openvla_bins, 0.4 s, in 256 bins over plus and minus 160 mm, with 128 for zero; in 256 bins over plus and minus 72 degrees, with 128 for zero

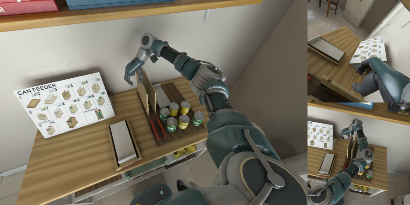R -106 -120 671, 2 64 77, -93 29 -22, 30, tips 15 25 124, 24 70 125, 6 70 125, -10 40 66, -21 39 59. Base. Head -25 50. Camera 1517, 0 -63 -77

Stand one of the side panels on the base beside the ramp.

145 107 149 128 128 130 89 128 124 129 128 131 129 128 131 129 128 128 129 128 128 129 128 128 128 128 128
